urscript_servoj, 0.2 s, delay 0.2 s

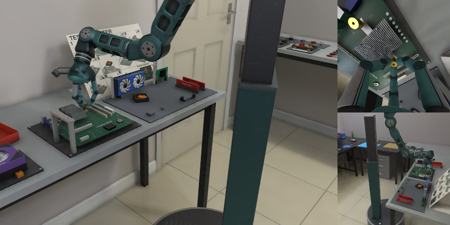R joints 10 21 77 40 -97 93, 500 0 65, 0 0 -100, -13 -99 0, 12, tips 0 -14 152, 13 7 152, -12 7 152. Torso joints 777. Base. Camera -83 1042 579, 21 -88 -43, -97 -25 2
servoj([0.1670, 0.3591, 1.3376, 0.7015, -1.6893, 1.6254])
rq_move(234)
set_thumb([0.000, -0.014, 0.152])
set_index([0.013, 0.007, 0.152])
set_middle([-0.012, 0.007, 0.152])
set_torso([0.777])
set_base([0.000, 0.000, 0.0000])

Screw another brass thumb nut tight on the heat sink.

servoj([0.1441, 0.2482, 1.4957, 0.5958, -1.3800, 2.1048])
rq_move(255)
set_thumb([0.000, -0.005, 0.147])
set_index([0.000, -0.001, 0.146])
set_middle([0.001, -0.001, 0.145])
set_base([0.000, 0.000, -0.0004])
